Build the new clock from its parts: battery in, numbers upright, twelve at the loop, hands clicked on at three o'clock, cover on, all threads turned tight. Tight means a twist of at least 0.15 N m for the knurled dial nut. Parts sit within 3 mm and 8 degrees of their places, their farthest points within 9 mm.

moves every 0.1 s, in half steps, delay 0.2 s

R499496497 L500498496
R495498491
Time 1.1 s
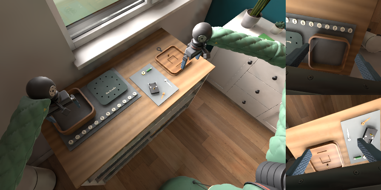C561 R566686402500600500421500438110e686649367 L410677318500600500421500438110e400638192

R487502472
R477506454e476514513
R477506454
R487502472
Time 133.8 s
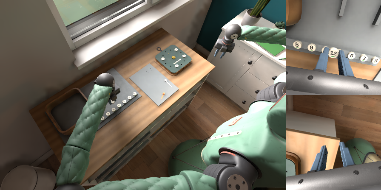C561 R633723449500600500592500460030e757671425 L456723361500600500575500567022e439651240

L579492600
L578494598
L577494600502502501500e518498627
L577496597e525494624
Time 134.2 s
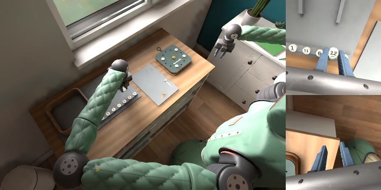C561 R633723449500600500592500460030e757672425 L472722382500600500575500567022e441649264

L579496600
L578496598
L577496597
L578496598
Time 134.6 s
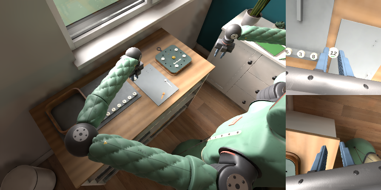C561 R633723449500600500592500460030e757672425 L488722403500600500575500566022e447648288

L577498600e552508621
L577498597e558504617
L578500598
L580502599
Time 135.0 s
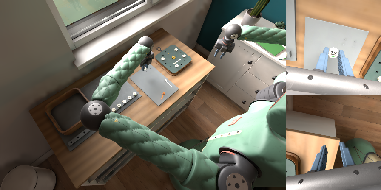C561 R633723449500600500592500460030e757671425 L504722424500600500575500566022e457648311

L579502600
L577504597
L577506597
L577510597502502501500
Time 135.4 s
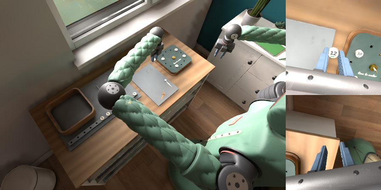C561 R633723449500600500592500460030e757672425 L521723444500600499575501566022e471651332

L572516593
L567522584
L546524558
L527524532
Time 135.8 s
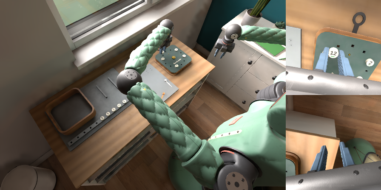C561 R633723449500600500592500460030e756672425 L537727464500600499576501565022e489655350

L507514510
L500504500
hold
hold
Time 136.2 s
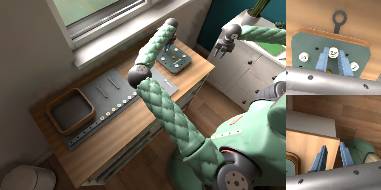C561 R633723449500600500592500460030e756671425 L542731471499600500576500565022e494658354

hold
hold
hold
L498494495
